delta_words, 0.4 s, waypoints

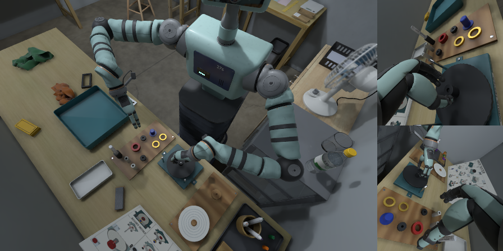R -202 627 374, 0 100 0, 47 0 -88, 81, tips 13 -10 103, 18 89 104, 3 90 105. L 5 773 230, -1 100 -8, 100 1 -4, 31, tips 13 -18 104, 18 -61 105, 3 -61 105. Base. Camera 850, 4 88 47, 100 -5 0

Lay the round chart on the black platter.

R right 0t500500500i500500500m500500500 L right 23 up 38 near 34 tipnear 17 cw 18 tipright 4 open 1t500500500i500499500m501500500 B500500500
